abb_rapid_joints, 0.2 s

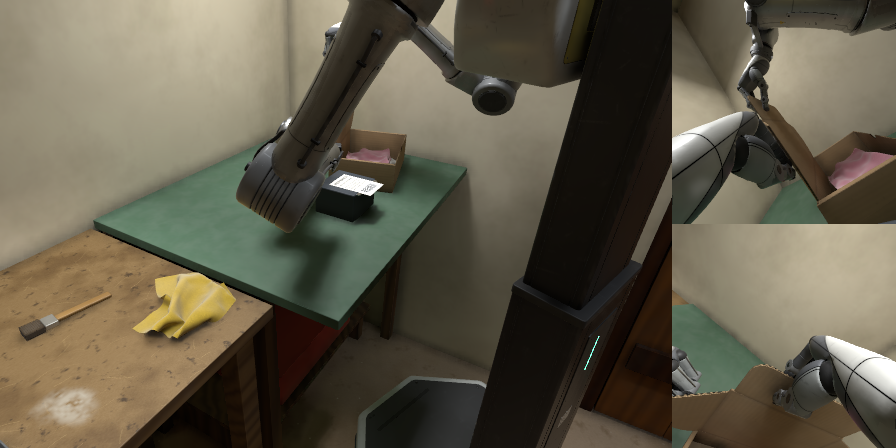R joints 28 18 -26 117 19 -85 20, 638 -98 1108, 14 7 -99, 89 43 16, 0, tips 17 41 134, 25 53 135, 6 56 136, -11 59 132. L joints 14 28 -52 97 5 3 23, 565 -11 970, 44 -60 -67, -39 54 -75, 0, tips 17 -43 135, 18 -56 136, 7 -47 74, -11 -44 66. Torso joints 915. Base. Camera -305 725 1350, 65 -58 -50, -65 -76 3
T_ROB_R: MoveAbsJ [28.4,18.0,-26.3,116.6,19.0,-85.0,19.6], vmax, fine, tool0;
T_ROB_R: g_MoveTo 0.0;
T_ROB_R: Set_thumb [17.0,41.1,134.1];
T_ROB_R: Set_index [25.1,52.8,135.2];
T_ROB_R: Set_middle [5.8,56.2,135.8];
T_ROB_R: Set_ring [-11.3,59.1,132.3];
T_ROB_L: MoveAbsJ [13.6,28.3,-51.9,97.1,5.1,2.7,22.5], vmax, fine, tool0;
T_ROB_L: g_MoveTo 0.0;
T_ROB_L: Set_thumb [17.2,-43.0,135.3];
T_ROB_L: Set_index [17.8,-56.1,135.8];
T_ROB_L: Set_middle [6.9,-47.2,73.8];
T_ROB_L: Set_ring [-10.9,-44.3,65.6];
Set_torso [915.2];
Set_base [0.0,0.0,0.0];

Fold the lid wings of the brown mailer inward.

T_ROB_R: MoveAbsJ [28.4,16.9,-26.8,116.2,16.3,-85.7,21.5], vmax, fine, tool0;
T_ROB_R: Set_thumb [18.0,77.2,116.0];
T_ROB_R: Set_index [20.5,37.0,127.2];
T_ROB_R: Set_middle [5.5,46.6,131.0];
T_ROB_R: Set_ring [-11.3,47.0,126.9];
T_ROB_L: MoveAbsJ [14.1,28.5,-52.3,97.0,5.3,2.6,22.8], vmax, fine, tool0;
T_ROB_L: g_MoveTo 0.2;
T_ROB_L: Set_thumb [19.2,-63.0,127.3];
T_ROB_L: Set_index [20.8,-37.1,127.8];
T_ROB_L: Set_middle [6.9,-47.2,72.8];
T_ROB_L: Set_ring [-10.9,-45.3,64.6];
